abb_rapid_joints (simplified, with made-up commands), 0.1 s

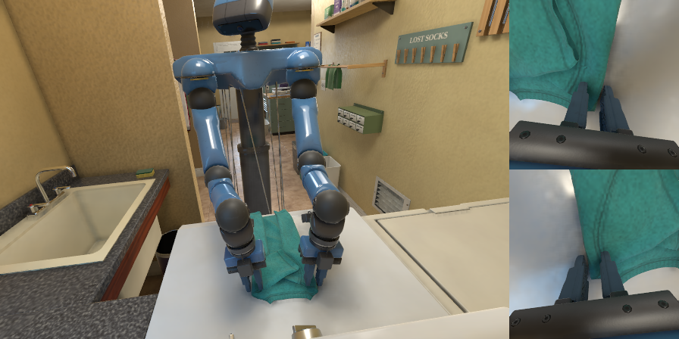R joints -9 43 63 8 -104 16, 667 -93 953, 1 15 -99, 9 99 15, 21. L joints -11 48 54 9 -101 9, 680 63 955, -1 -15 -99, 6 99 -15, 21. Torso joints 695. Base. Camera 1113 -103 1478, -91 7 -40, 11 99 -7
T_ROB_R: MoveAbsJ [-8.8,43.3,63.0,8.4,-104.1,16.0], v10, fine, tool0;
T_ROB_R: g_MoveTo 21.3;
T_ROB_L: MoveAbsJ [-11.2,48.3,53.9,8.6,-100.9,9.4], v10, fine, tool0;
T_ROB_L: g_MoveTo 20.8;
Set_torso [695.2];
Set_base [0.0,0.0,0.0];

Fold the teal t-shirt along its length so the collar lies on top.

T_ROB_R: MoveAbsJ [-8.3,43.1,63.2,10.2,-103.9,16.0], v80, fine, tool0;
T_ROB_R: g_MoveTo 16.3;
T_ROB_L: MoveAbsJ [-10.6,47.7,54.7,10.8,-100.5,9.3], v100, fine, tool0;
T_ROB_L: g_MoveTo 15.8;
Set_base [-0.1,0.0,0.0];
